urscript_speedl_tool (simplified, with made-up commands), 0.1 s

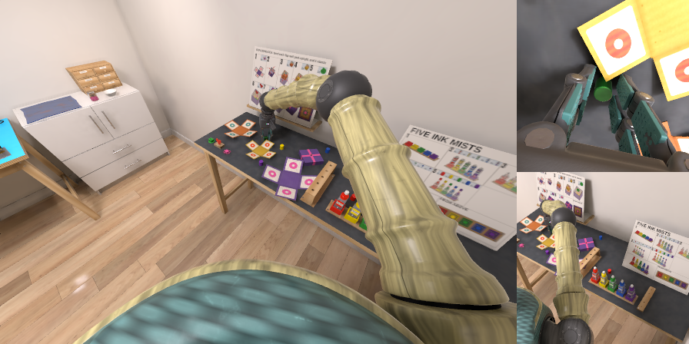R 45 595 848, -1 99 14, -99 0 -11, 30. Camera 622, 0 73 69, 100 0 0

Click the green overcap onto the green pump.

speedl(in_tool([0.002, 0.003, -0.001, 0.00, 0.00, 0.00]), a=5)
rq_move(255)
